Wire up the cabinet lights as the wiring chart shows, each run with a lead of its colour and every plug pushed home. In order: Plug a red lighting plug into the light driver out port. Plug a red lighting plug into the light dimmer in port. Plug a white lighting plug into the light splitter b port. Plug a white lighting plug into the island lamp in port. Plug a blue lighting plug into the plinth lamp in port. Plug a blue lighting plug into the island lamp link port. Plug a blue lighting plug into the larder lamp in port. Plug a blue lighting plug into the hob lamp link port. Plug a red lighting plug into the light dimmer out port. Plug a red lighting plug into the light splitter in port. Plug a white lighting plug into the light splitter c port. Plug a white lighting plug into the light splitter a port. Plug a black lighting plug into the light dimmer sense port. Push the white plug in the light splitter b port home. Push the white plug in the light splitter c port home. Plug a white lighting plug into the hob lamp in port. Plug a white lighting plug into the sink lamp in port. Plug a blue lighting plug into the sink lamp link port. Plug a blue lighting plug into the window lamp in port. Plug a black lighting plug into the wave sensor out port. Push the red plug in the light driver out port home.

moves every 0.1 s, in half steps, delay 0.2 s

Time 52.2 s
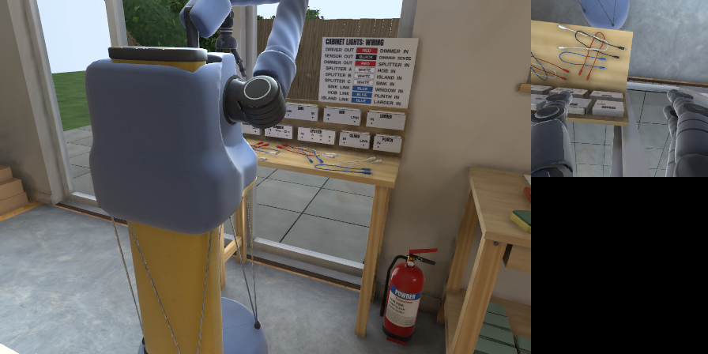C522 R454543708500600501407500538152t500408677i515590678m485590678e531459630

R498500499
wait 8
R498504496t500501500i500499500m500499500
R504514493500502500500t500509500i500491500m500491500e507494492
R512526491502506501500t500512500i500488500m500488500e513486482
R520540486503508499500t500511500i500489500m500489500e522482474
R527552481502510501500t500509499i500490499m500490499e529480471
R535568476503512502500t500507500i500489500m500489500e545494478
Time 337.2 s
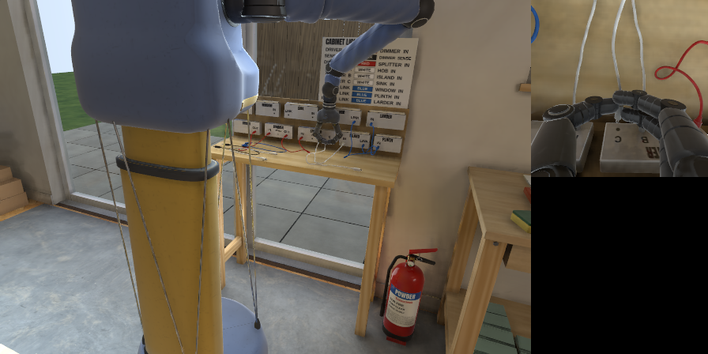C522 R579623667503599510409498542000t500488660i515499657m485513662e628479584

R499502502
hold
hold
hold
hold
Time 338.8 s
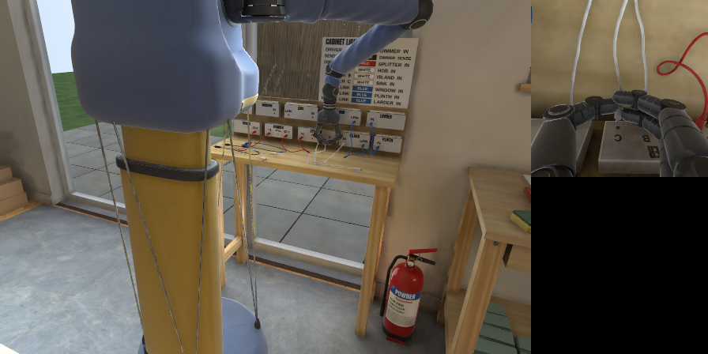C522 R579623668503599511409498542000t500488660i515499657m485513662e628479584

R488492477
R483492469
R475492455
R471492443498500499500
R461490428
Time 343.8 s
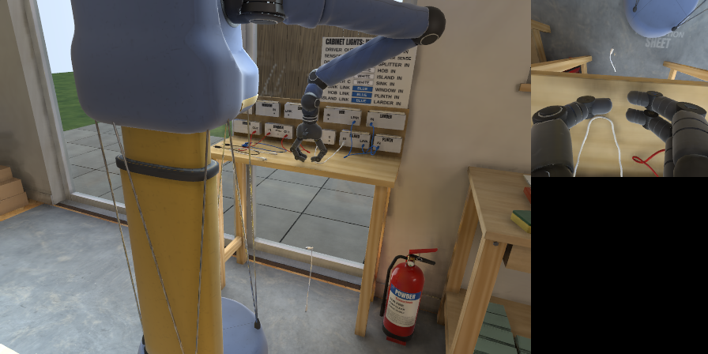C522 R551629618504599509409500541021t500477658i515521660m485521660e634492567

hold
R497504498
R498506496
R499506495
R499504495
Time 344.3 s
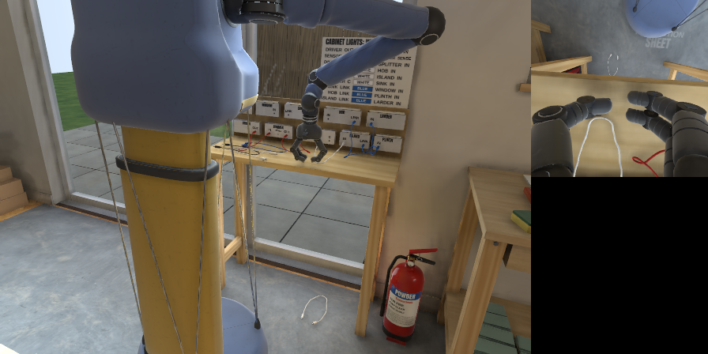C522 R551630617504599509409500541021t500477658i515521660m485521660e633493567

hold
hold
hold
hold
R494494494
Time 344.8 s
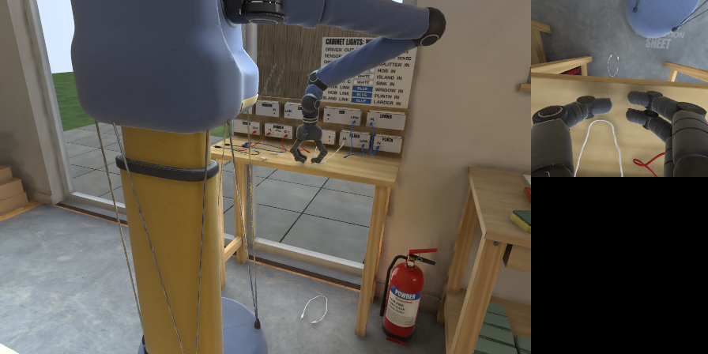C522 R551630617504599509409500541021t500477658i515521660m485521660e634493567

R494486487
R493476477
R491470467
R497472450500496500500e515484451
R508478431500490500500e522496408
R518488418500486500500e522512372
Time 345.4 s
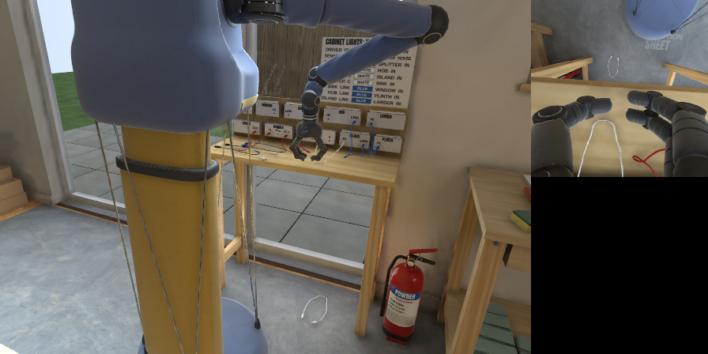C522 R550624610504599510408500540021t500477658i515521660m485521660e635490561

R526496413500486500500e519506358
R529502408500486500500
R530502406500484500500
R528508410500482500500
R524518419500484500500
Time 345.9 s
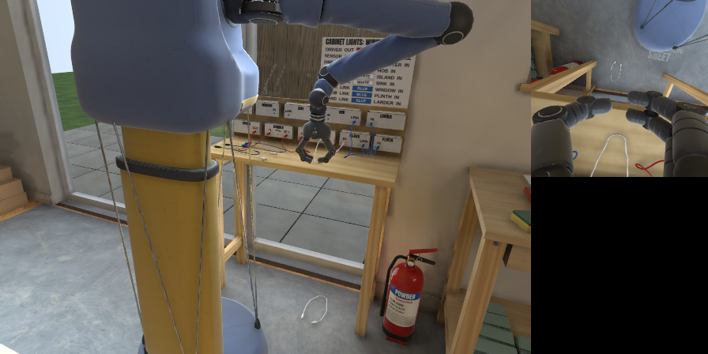C522 R558622586503599510404500527021t500477658i515521660m485521660e639491524

R520528435500480500500
R513530454502472501500
R511536465502462501500
R510548467500452500500
R507560469502444501500
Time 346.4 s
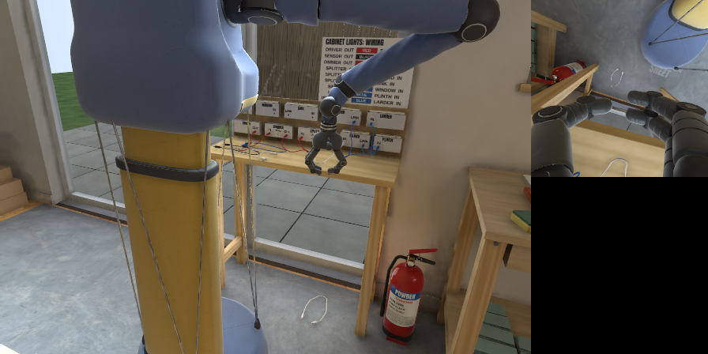C522 R563629570500599510400500503021t500477658i515521660m485521660e636489499

R505572473503440499500
R505580475503438499500
R504582477502438501500
R503584479502438501500
R502584480502438501500
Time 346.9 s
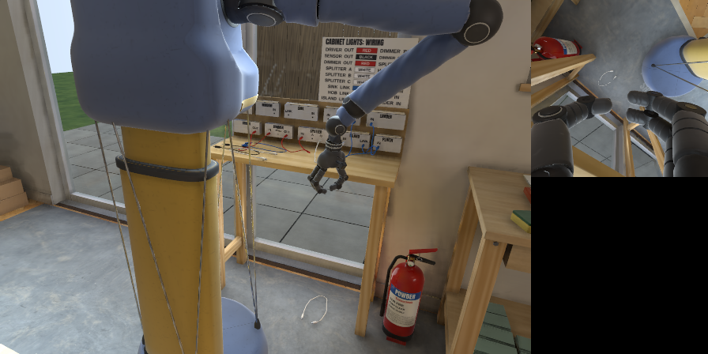C522 R565649563495599509413500450021t500477658i515520660m485521660e636494499

R501582482502438501500
R502584485502436501500
R502584489503438499500e499544557
R501584491503438499500e497546568
R500582496501438498500
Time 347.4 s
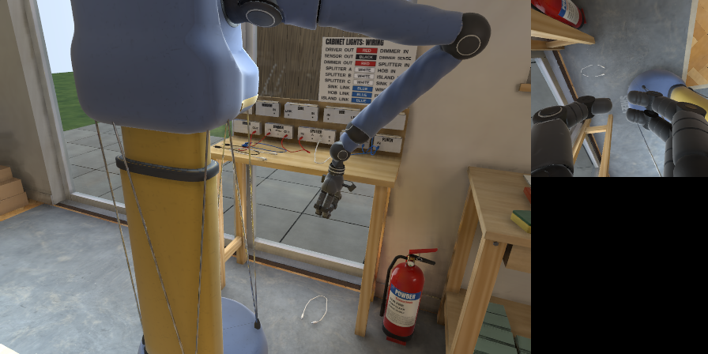C522 R566669559491599505450500413021t500477658i515520660m485521660e636504512

R499584497500438500500e489558554
R499584497500440500500e484566528
R499584497502440501500e478572510
R498584499503440499500e476570516
R497580501501442498500e478562538
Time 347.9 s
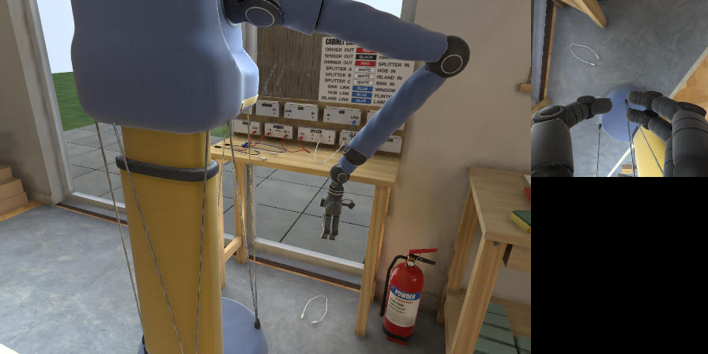C522 R566692558489599499505500400021t500477658i515520660m485521660e633521524

R496572502501448498500e481552549
R497558501501456498500e482542538
R498546499501466498500e485534517
R499532497500478500500e487526502
R500518500500488500500e493516496
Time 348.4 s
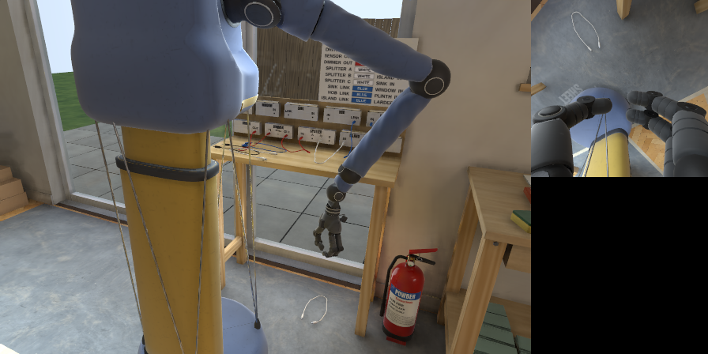C522 R566711558491599495551500414021t500477658i515520660m485521660e627535533

R497508501
R497502501501498498500
hold
hold
hold
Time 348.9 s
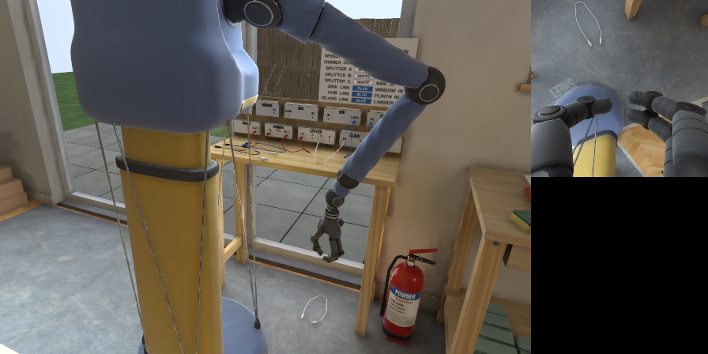C522 R566714558492599494558500418021t500477658i515520660m485521660e626537533

Re498504476
Re496510460
Re495510458
Re495510462
Re495510462
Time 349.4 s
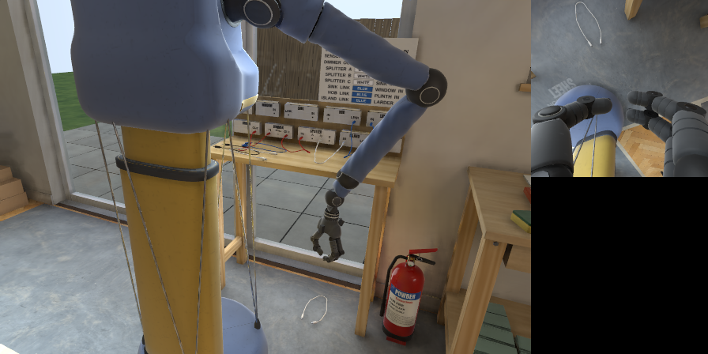C522 R566714558492599494558500418021t500477658i515520660m485521660e625539527

Re494510464
Re494510464
Re493510465
R499502502e493510465
Re491510467
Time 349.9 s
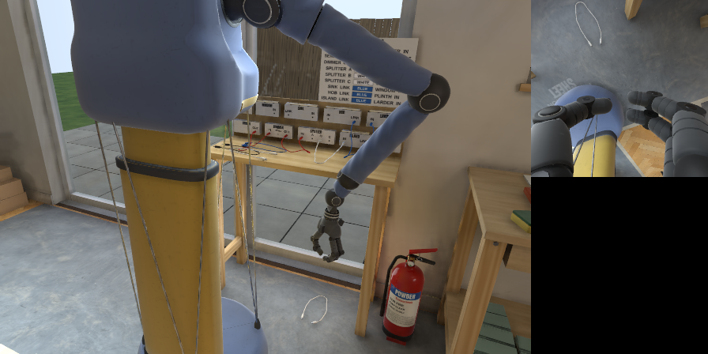C522 R566714558492599494558500418021t500477658i515520660m485521660e624542518

Re490510466
Re490508466
Re490508469
Re490510469
Re489510468
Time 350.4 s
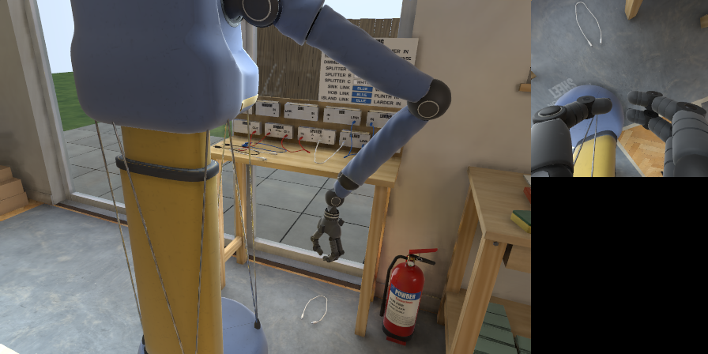C522 R566714558492599494558500418021t500477658i515520660m485521660e621545510

Re489510468
Re488510470
Re486512469
Re486510469
Re486512469
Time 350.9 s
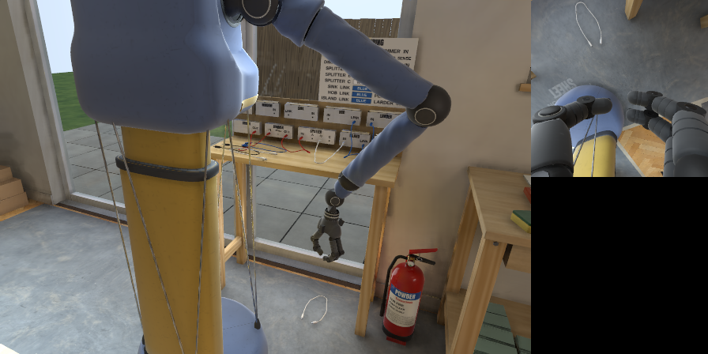C522 R566714558491599494558500418021t500477658i515520660m485521660e617548502

Re486512469
Re483512469
Re483512469
Re482514471
Re481514470
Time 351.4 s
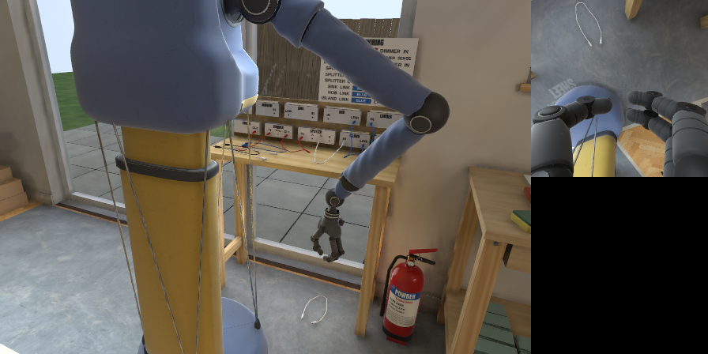C522 R566714558491599494558500418021t500477658i515520660m485521660e613552494

R500500500
Re494504487
hold
hold
hold
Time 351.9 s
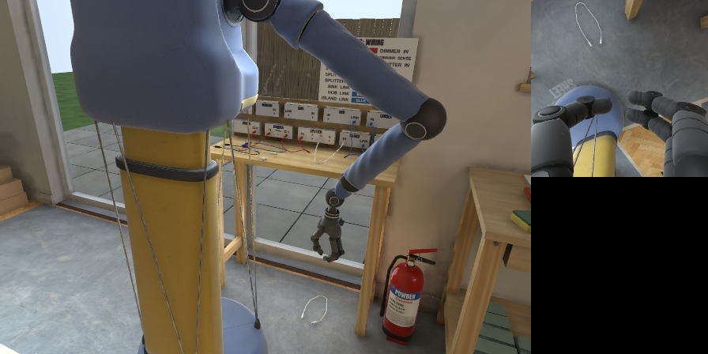C522 R566714558492599494558500418021t500477658i515520660m485521660e610555490

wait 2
R498506499
R498512499e501510498
R498520499e502518497
R498526499e502524497
R500532500e503528499
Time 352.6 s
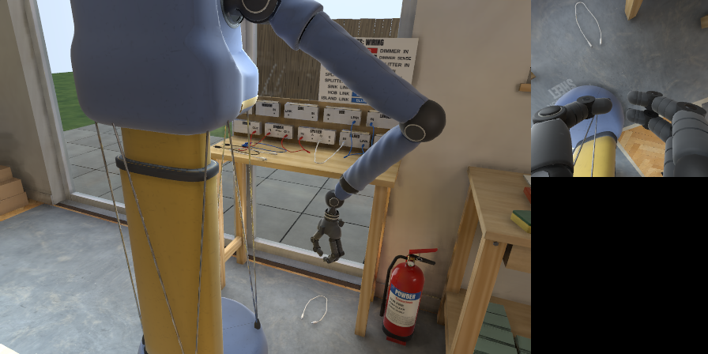C522 R566718558492599494558500418021t500477658i515520660m485521660e610557490

R497538501e503536499
R497544501e501542498
R498548499e498544499
R500554500e497546501
R498552499e497546501
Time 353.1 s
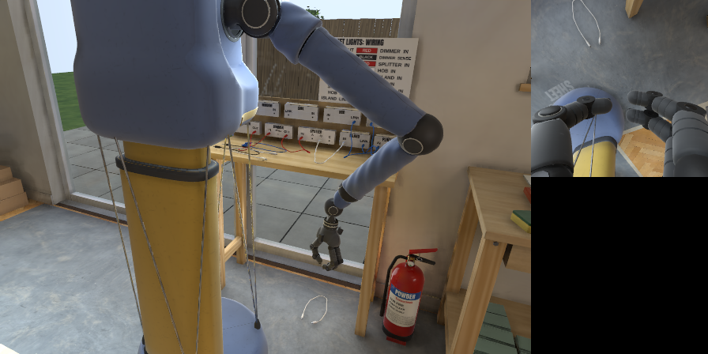C522 R566728558492599494558500418021t500477658i515520660m485521660e609567490

R498546499e501542498
R500544500e501540498
R500540500e501538498
R500540500e501538498
R498540499e504538498
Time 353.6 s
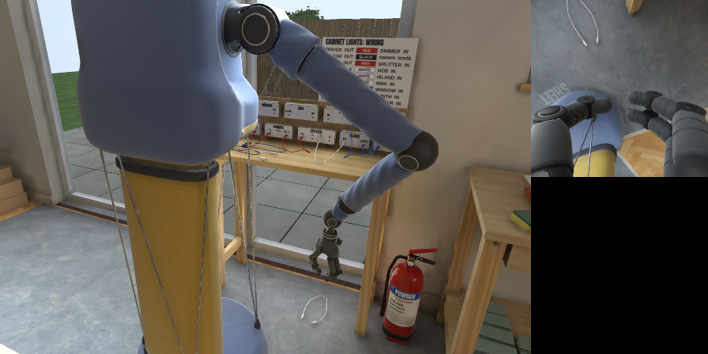C522 R566740558492599494558500418021t500477658i515520660m485521660e609579490

R498546499e501542498
R500544500e501540498
R497542501e501538498
R499538502e501536498
R498540499e501536498
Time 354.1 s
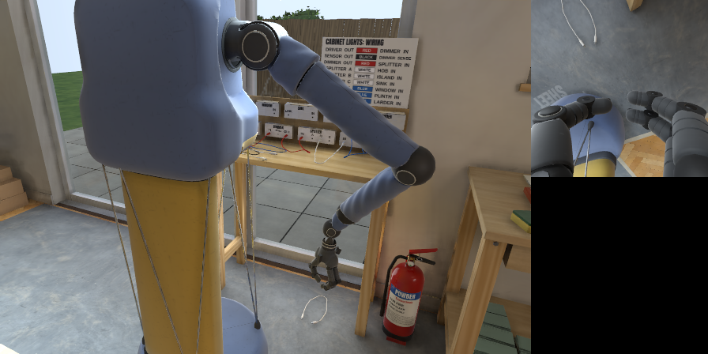C522 R566752558492599494558500418021t500477658i515520660m485521660e609591490

R498540499e501536498
R498540499e501538498
R500540500e501538498
R500542500e501538498
R500538500e504536498
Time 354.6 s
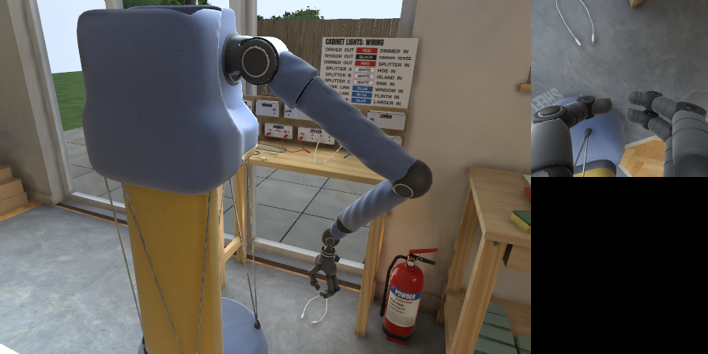C522 R566763558492599494558500418021t500477658i515520660m485521660e609601490

R500540500e504538498
R498546499e501542498
R497546501e500542500
R500542500e501540498
R500542500e501540498
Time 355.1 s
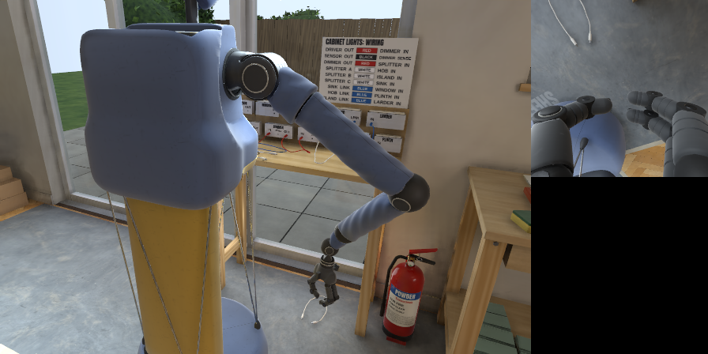C522 R566773558492599494558500418021t500477658i515520660m485521660e609612490

R498544499e501540498
R498540499e501538498
R500538500e502536497
R500540500e501538498
R500544500e500540500
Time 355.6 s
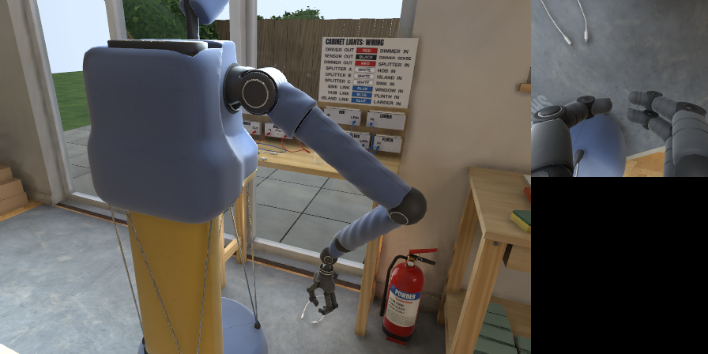C522 R566785558492599494558500418021t500477658i515520660m485521660e609623490

R498542499e501538498
R498538499e501538498
R500540500e501538498
R499542502e501540498
R499542502e501540498
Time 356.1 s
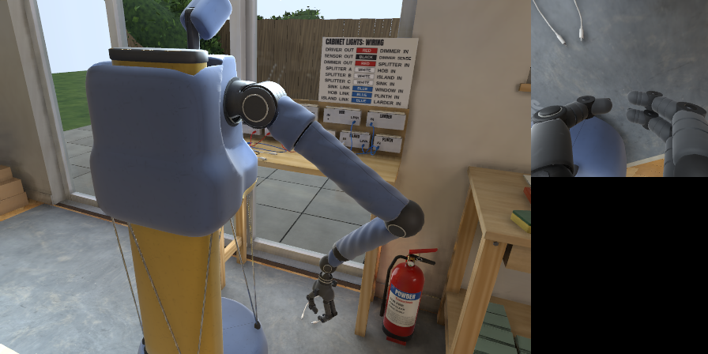C522 R566796558492599494558500418021t500477658i515520660m485521660e609634490

R500542500e501538498
R498540499e501538498
R498542499e501538498
R500540500e501538498
R500538500e503536499
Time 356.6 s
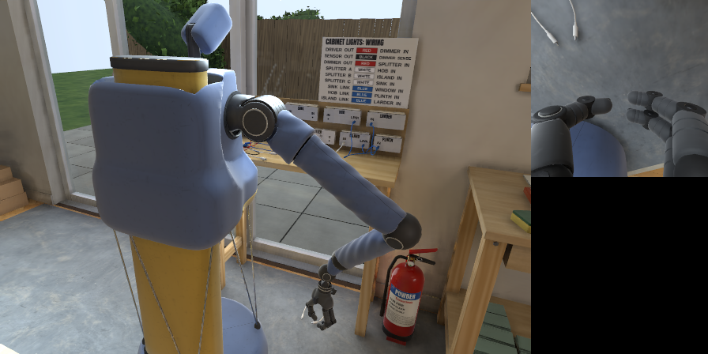C522 R566807558492599494558500418021t500477658i515520660m485521660e609645490

R500534500e504534498
R500528500e505530496
R500522500e504522498
R498514499e503512499
hold
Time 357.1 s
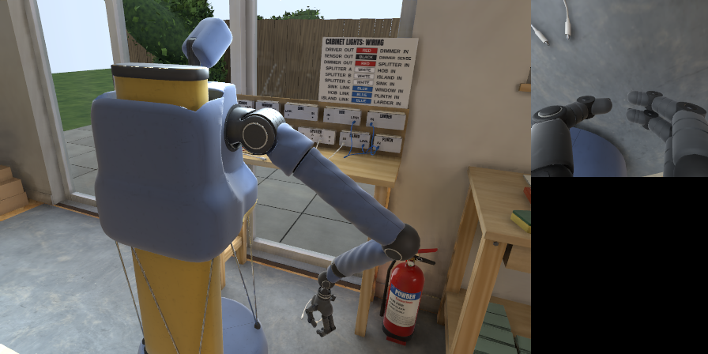C522 R566814558492599494558500418021t500477658i515520660m485521660e610654490

R500504500
hold
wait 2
R499502509
R502504520
R504506533
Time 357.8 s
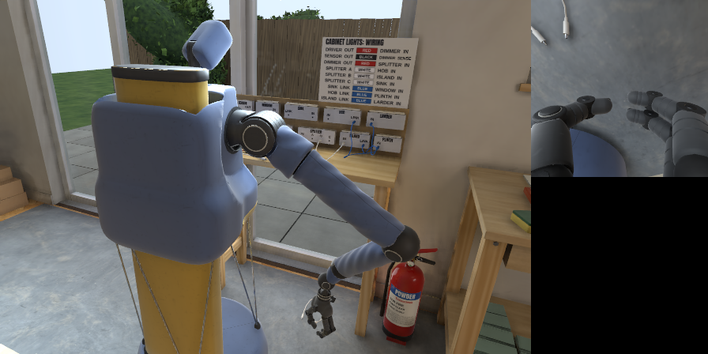C522 R566814559492599494558500418021t500477658i515520660m485521660e610655490

R506506545
R508508561
R512512574
R514520590
R518528599
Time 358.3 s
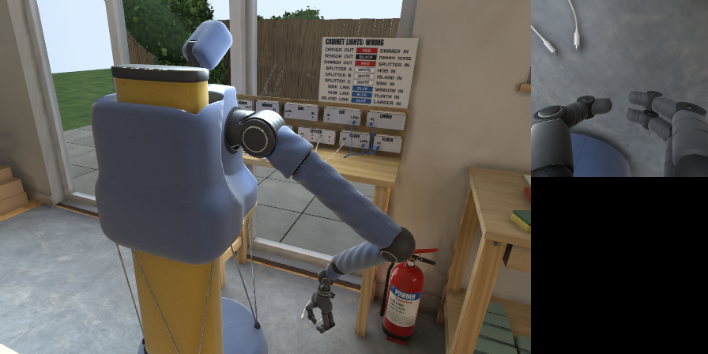C522 R568816570491599494558500418021t500477658i515520660m485521660e608661498

R521538598
R522546592
R525552584e467548569
R525554575e466544566
R522548564501500498500e469536561
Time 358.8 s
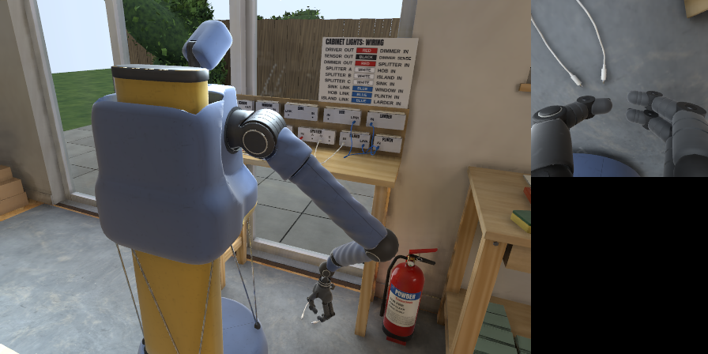C522 R574827597491599494558500418021t500477658i515520660m485521660e600674518

R519540555
R513530538
R510522527
R507512516
R503506511
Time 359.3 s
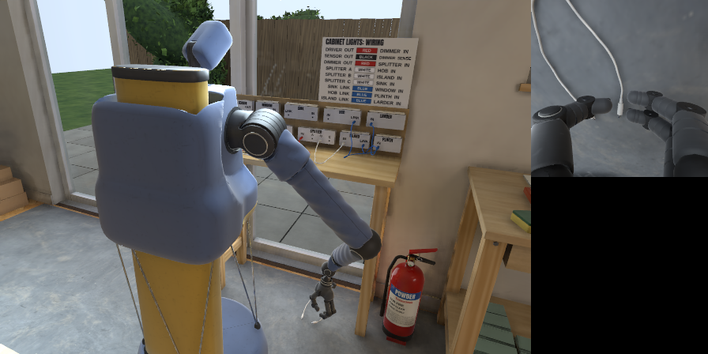C522 R579837610491599494558500418021t500477658i515520660m485521660e594681531

hold
hold
hold
hold
hold
R502502501
